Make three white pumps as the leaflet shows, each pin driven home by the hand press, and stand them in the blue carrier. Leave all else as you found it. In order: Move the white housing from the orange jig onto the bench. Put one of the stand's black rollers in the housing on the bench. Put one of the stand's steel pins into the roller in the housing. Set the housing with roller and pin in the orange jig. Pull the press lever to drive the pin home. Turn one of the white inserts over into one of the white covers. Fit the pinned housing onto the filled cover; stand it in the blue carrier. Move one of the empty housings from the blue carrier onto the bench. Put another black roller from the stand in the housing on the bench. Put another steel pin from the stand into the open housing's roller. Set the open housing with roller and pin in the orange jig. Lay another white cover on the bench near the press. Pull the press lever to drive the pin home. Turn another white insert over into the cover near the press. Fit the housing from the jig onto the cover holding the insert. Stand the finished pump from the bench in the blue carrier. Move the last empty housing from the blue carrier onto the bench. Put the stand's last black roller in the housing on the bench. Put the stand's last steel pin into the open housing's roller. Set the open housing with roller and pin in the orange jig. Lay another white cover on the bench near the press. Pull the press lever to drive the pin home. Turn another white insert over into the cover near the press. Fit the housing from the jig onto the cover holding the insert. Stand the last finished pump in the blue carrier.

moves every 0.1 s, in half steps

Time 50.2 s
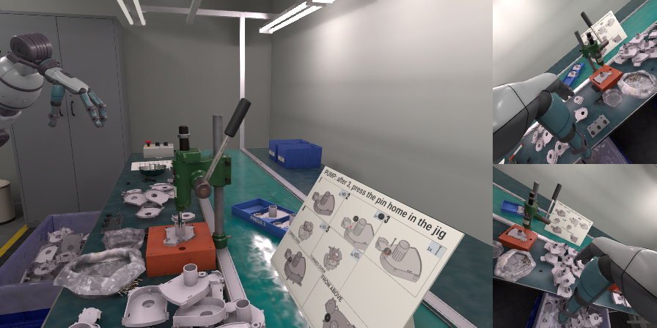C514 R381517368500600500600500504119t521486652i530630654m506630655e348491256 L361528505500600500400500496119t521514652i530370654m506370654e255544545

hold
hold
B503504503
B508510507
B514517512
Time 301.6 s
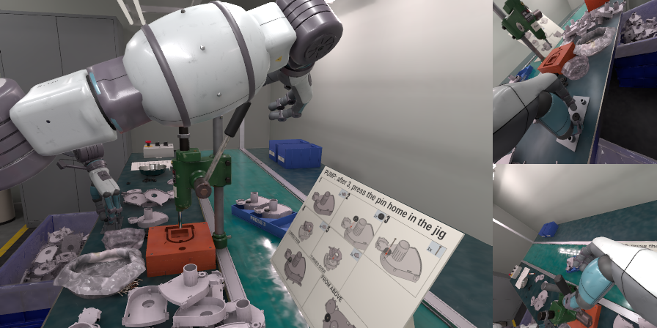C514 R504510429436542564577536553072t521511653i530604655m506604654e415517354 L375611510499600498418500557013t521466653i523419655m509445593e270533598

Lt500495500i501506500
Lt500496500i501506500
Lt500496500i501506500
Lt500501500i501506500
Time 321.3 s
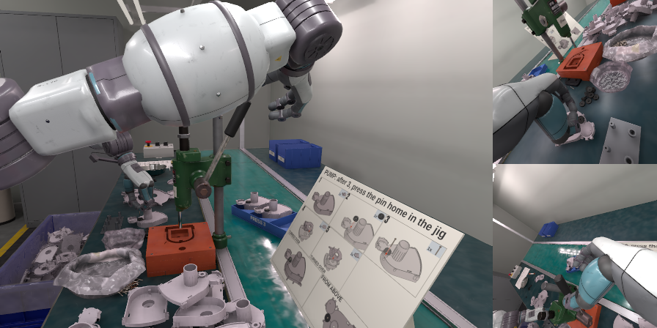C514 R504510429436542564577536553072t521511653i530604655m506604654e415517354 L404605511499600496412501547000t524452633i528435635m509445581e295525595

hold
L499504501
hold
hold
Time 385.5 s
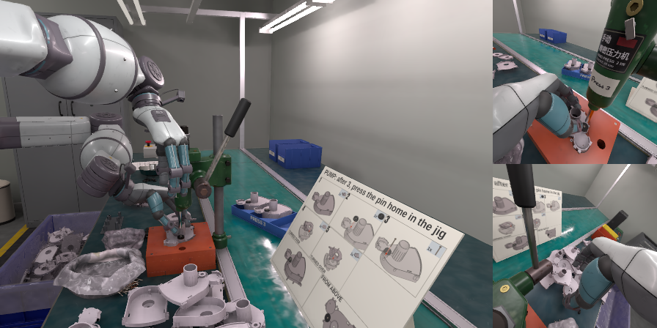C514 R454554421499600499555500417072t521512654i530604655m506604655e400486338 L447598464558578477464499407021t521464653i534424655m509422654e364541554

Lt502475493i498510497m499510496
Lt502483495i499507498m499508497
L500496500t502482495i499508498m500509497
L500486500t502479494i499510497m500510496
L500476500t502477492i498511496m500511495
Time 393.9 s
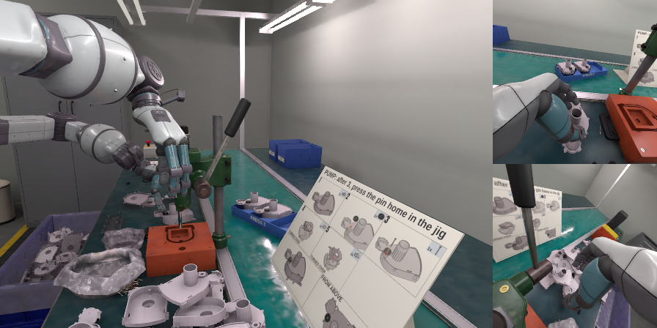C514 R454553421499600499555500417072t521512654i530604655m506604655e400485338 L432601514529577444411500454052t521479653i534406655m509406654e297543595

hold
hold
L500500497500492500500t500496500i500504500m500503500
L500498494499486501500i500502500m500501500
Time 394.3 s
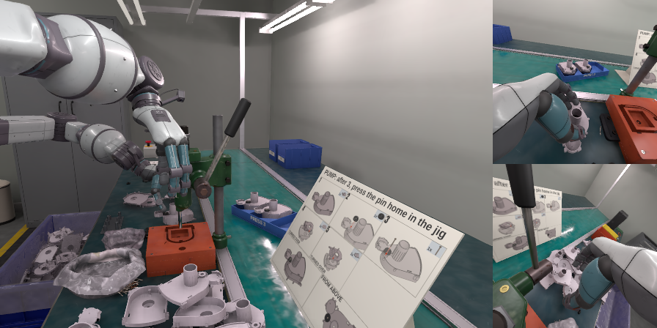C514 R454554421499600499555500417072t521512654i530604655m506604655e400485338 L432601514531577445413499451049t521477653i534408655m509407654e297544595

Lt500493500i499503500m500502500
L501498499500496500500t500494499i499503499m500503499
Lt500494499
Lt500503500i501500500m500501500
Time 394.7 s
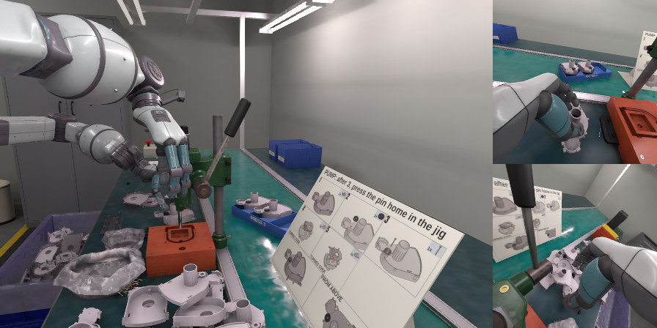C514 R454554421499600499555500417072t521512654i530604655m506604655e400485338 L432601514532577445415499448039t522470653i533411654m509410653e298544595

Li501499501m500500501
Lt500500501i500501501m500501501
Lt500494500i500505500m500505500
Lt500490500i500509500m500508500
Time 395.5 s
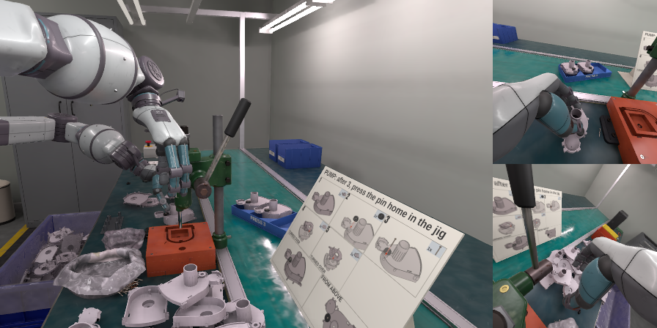C514 R454553421499600499555500417072t521512654i530604655m506604655e400485338 L432601514532577445415499448023t521466654i534423655m509422655e298544595

Lt501485496i499504498m500503498
Lt502476493i499508497m499507497
Lt503477492i498510496m499509496
Lt502478493i498512496m499511496
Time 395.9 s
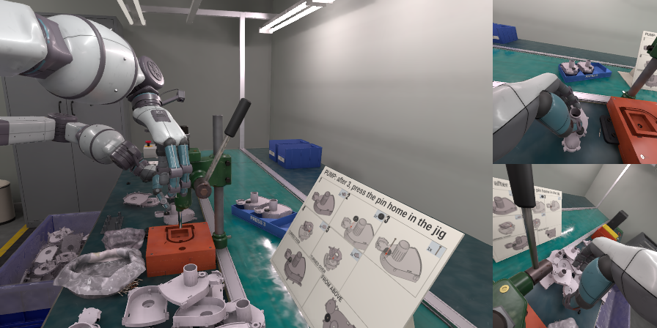C514 R454554421499600499555500417072t521512654i530604655m506604655e400485338 L432601514532577445415499448019t522461653i534422654m509421654e298545595

hold
L500490500e499490501
L501474499e503482500
L513456496
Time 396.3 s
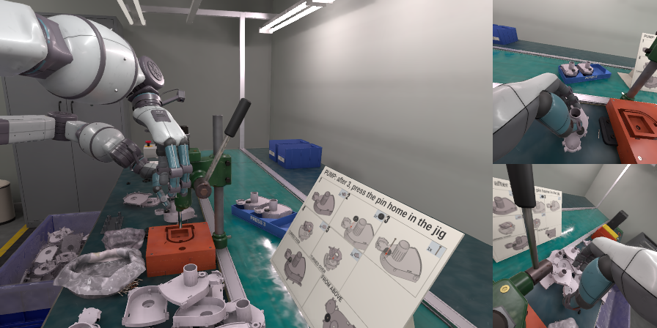C514 R454554421499600499555500417072t521512654i530604655m506604655e400485338 L432598514533577445415499448019t521461653i534422654m509421654e298543595

L536448494
L564444492
L588450489500498500500e577478477
L602456483e592478469
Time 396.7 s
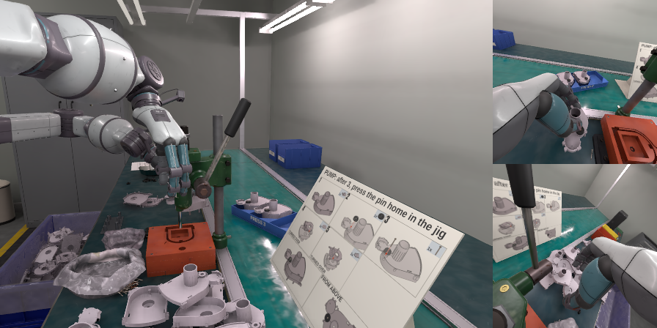C514 R454553421499600499555500417072t521512654i530604655m506604655e400486338 L446587512533577445415499448019t521461653i534422654m509421654e308539592

L609462482e593480465
L611468484e593486459
L611470484e592488455
L611474484501498499500e589490452
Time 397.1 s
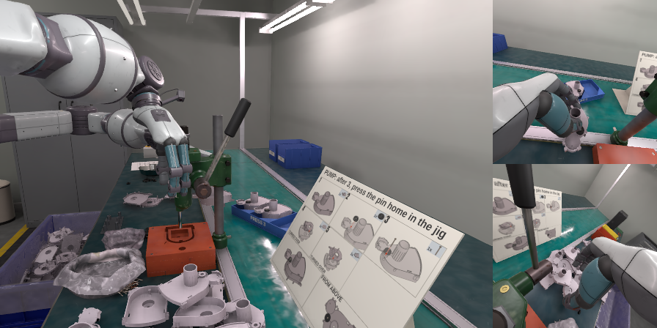C514 R454553421499600499555500417072t521512654i530604655m506604655e400485338 L468581508532577445415498448019t521461653i534422654m509421654e326535584

L612478485e588492448
L615482485e590492441
L615484485500496497500e590496435
L614488484e584500432
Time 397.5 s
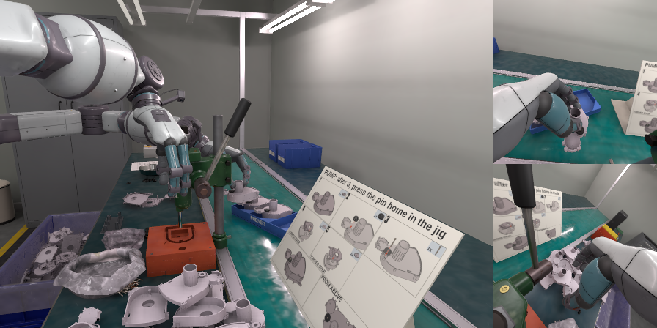C514 R454553421499600499555500417072t521512654i530604655m506604655e400485338 L488578506532577445415498447019t521461653i534422654m509421654e344533573

L614492484e586502425
L615498485e585506418
L616502487e582508409
L615510488501496499500e585514398
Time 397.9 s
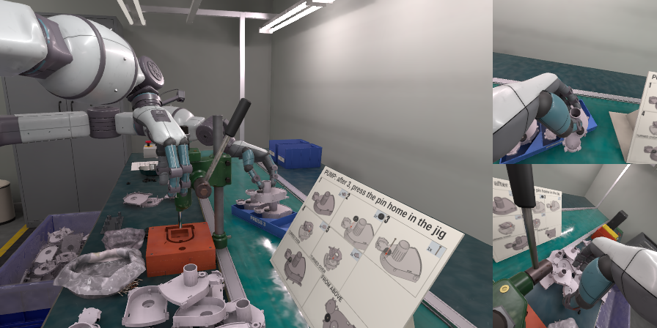C514 R454553421499600499555500417072t521512654i530604655m506604655e400485338 L511577502533577445415498447019t521461653i534422654m509421654e362534556

L615516488e584522385
L602526489e577530384
L585536491e561532390
L555534497
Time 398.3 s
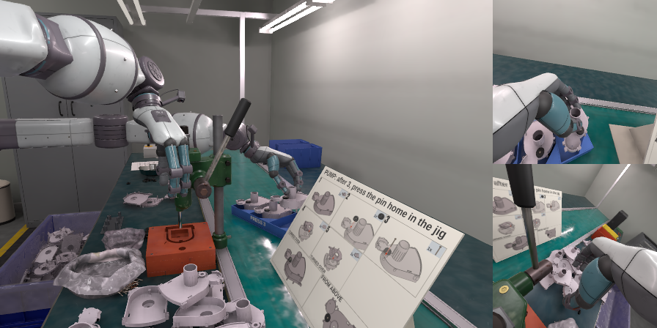C514 R455554421499600499555500417072t521512654i530604655m506604655e400485338 L533582499533577445416498446019t521461653i534422654m509421654e377539533

L525522501
L507506504
L500500503
L500500500501498499500
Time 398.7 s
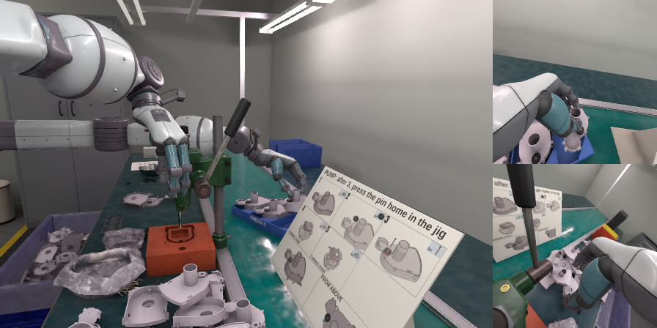C514 R454553421499600499555500417072t521512654i530604655m506604655e400485338 L534583500534577446416499446019t521461653i534422654m509421654e379541528

hold
hold
hold
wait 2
L499516501503508500500
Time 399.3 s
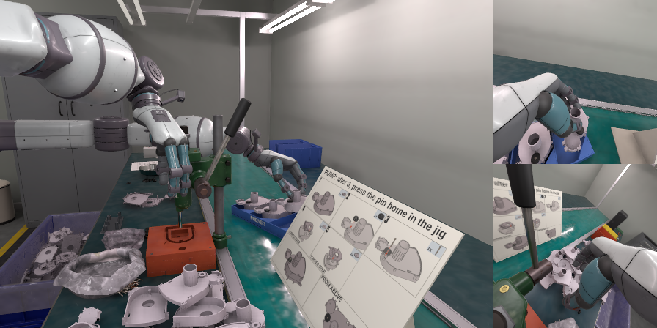C514 R454554421499600499555500417072t521512654i530604655m506604655e400485338 L535584500535577447416500445019t521461653i534422654m509421654e379541528

L496532501506516503500
L496546501506514503500
L497546500503508503500
L499548501
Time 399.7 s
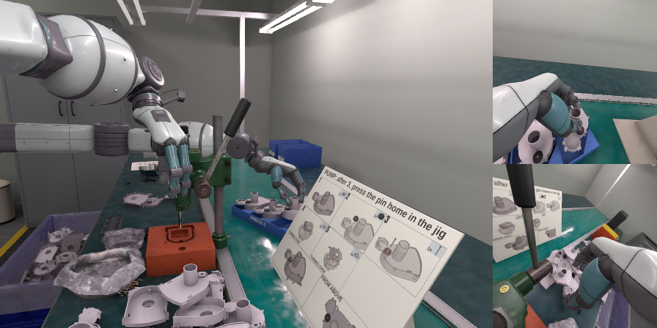C514 R455554421499600499555500417072t521512654i530604655m506604655e400485338 L534591500529579446412500452019t521461653i534422654m509421654e380546526

L500542500
L500536500
L501524499
L500514500
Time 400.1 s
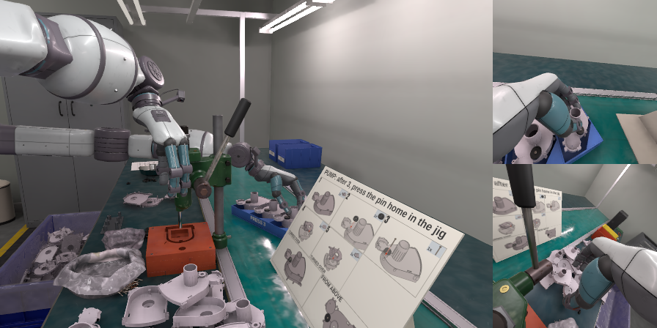C514 R454554421499600499555500417072t521512654i530604655m506604655e400485338 L534598500529579446412499452019t521461653i534422654m509421654e380550524

hold
hold
hold
Lt501484495i499509498m500508497
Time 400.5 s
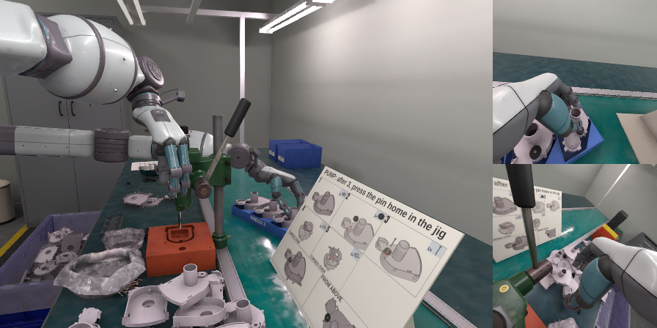C514 R454553421499600499555500417072t521512654i530604655m506604655e400485338 L534599500529579446412500452019t521461653i534422654m509421654e380550524

L499500501t500494499i500503499m500503499
L500498503t500501500i500499500m500499500
L500498503
L499498501i499499500m500499500
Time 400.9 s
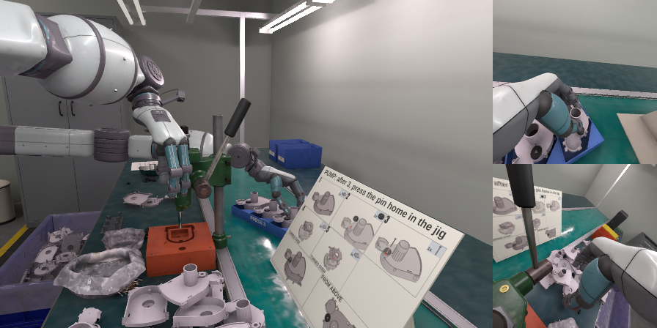C514 R454554421499600499555500417072t521512654i530604655m506604655e400485338 L534599500529579446412500452023t521463653i534420655m509420654e380550524

L499496501t500500499m500499500
L498494504t500503500i500497500m500497500
L500492503t500508500i500493500m500493500
L499472501t500511500i500490500m500490500
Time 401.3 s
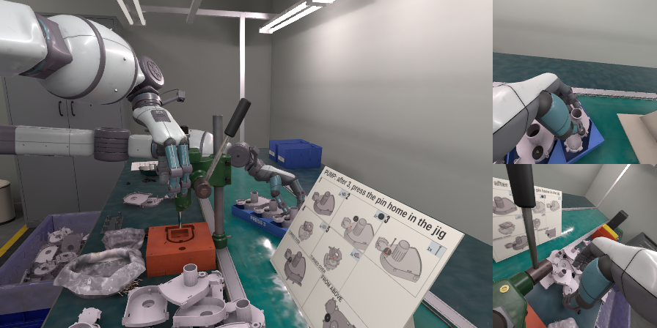C514 R454554421499600499555500417072t521512654i530604655m506604655e400485338 L533598501529579446412500452030t521467653i534417655m509416654e380550525

L499450501t500511500i500489500m500490500e500468511
L498426504i500493500e497456514
L496418507e497454514
L493410510e497454517
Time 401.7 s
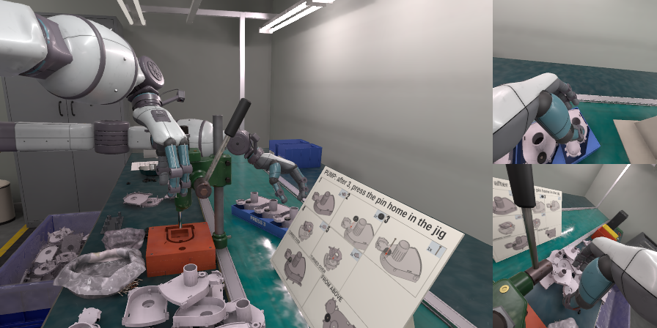C514 R454553421499600499555500417072t521512654i530604655m506604655e400485338 L533585501529579446412500452050t521477653i534406655m509406654e379543528

L490406518e492452521
L488404528e485452525
L483408532t500501500
L484418529
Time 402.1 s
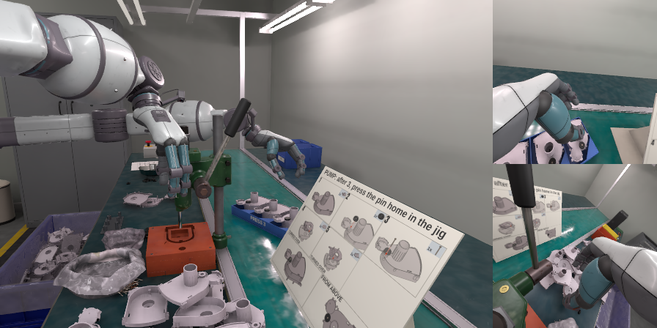C514 R454554421499600499555500417072t521512654i530604655m506604655e400486338 L531567506529579446412500452051t521478653i534406655m509406654e377533532

L487434524
L493462513
hold
hold
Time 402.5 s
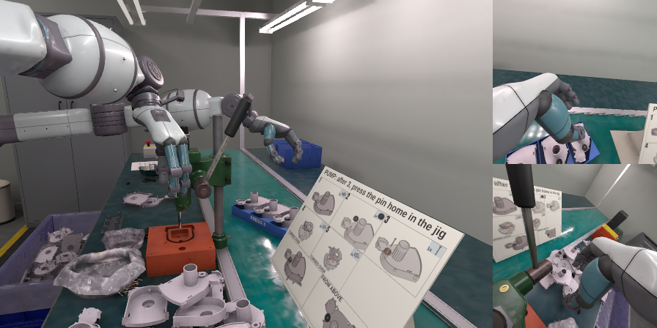C514 R454553421499600499555500417072t521512654i530604655m506604655e400485338 L529558509529579446412500452052t521478653i534406655m509406654e376529535

hold
hold
hold
hold
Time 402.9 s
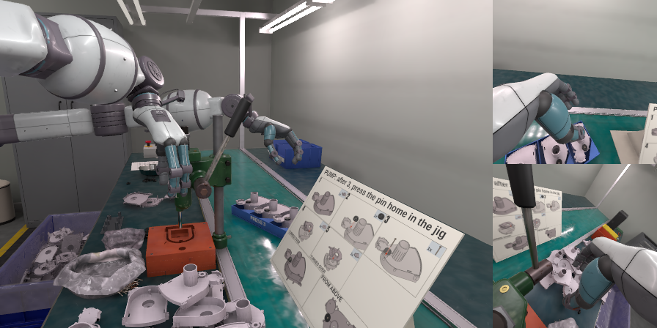C514 R454554421499600499555500417072t521512654i530604655m506604655e400485338 L529558509529579446412500452052t521478653i534406655m509406654e376529535

hold
hold
hold
hold
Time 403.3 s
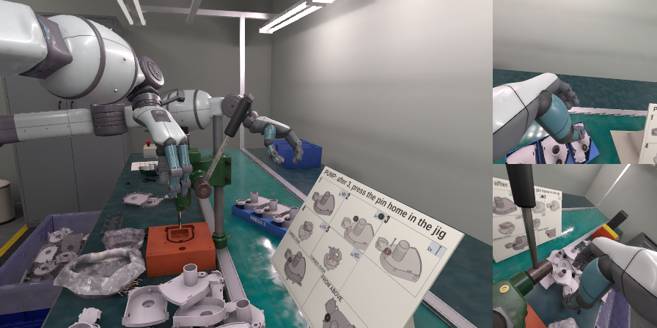C514 R454554421499600499555500417072t521512654i530604655m506604655e400485338 L529558509529579446412500452052t521478653i534406655m509406654e376529535

done
